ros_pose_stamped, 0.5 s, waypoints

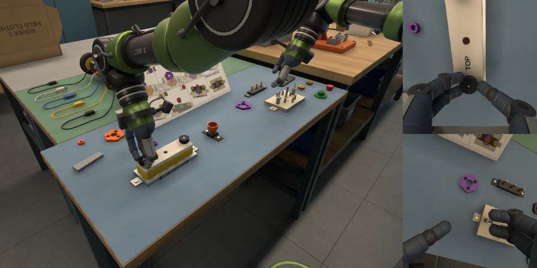R 392 -317 131, 45 -13 -88, 21 -95 25, 49, tips 0 -34 131, 12 33 132, -12 33 132. L 526 142 62, 5 -2 -100, -94 35 -5, 18, tips 0 18 145, 12 -17 147, -12 -17 146. Base. Camera 151 449 449, 47 -68 -56, -83 -56 0
right_pose: {position: {x: 0.3915, y: -0.3172, z: 0.1311}, orientation: {x: 0.961, y: 0.132, z: 0.220, w: 0.100}}
right_gripper: {position: 0.0493}
right_thumb: {thumb_x: 0.0000, thumb_y: -0.0337, thumb_z: 0.1306}
right_index: {index_x: 0.0115, index_y: 0.0327, index_z: 0.1318}
right_middle: {middle_x: -0.0115, middle_y: 0.0327, middle_z: 0.1318}
left_pose: {position: {x: 0.5256, y: 0.1422, z: 0.0625}, orientation: {x: -0.571, y: 0.820, z: -0.020, w: 0.014}}
left_gripper: {position: 0.0184}
left_thumb: {thumb_x: 0.0000, thumb_y: 0.0184, thumb_z: 0.1449}
left_index: {index_x: 0.0115, index_y: -0.0170, index_z: 0.1470}
left_middle: {middle_x: -0.0115, middle_y: -0.0172, middle_z: 0.1459}
base: {forward: 0.0000, left: 0.0000, turn_left: 0.000}

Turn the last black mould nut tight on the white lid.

right_pose: {position: {x: 0.3916, y: -0.3168, z: 0.1312}, orientation: {x: 0.961, y: 0.132, z: 0.220, w: 0.100}}
right_gripper: {position: 0.0494}
right_thumb: {thumb_x: 0.0000, thumb_y: -0.0334, thumb_z: 0.1303}
right_index: {index_x: 0.0115, index_y: 0.0334, index_z: 0.1319}
right_middle: {middle_x: -0.0115, middle_y: 0.0334, middle_z: 0.1319}
left_pose: {position: {x: 0.5273, y: 0.1434, z: 0.0626}, orientation: {x: 0.043, y: 0.999, z: -0.021, w: -0.001}}
left_gripper: {position: 0.0038}
left_thumb: {thumb_x: 0.0000, thumb_y: 0.0052, thumb_z: 0.1402}
left_index: {index_x: 0.0115, index_y: -0.0056, index_z: 0.1430}
left_middle: {middle_x: -0.0115, middle_y: -0.0091, middle_z: 0.1430}
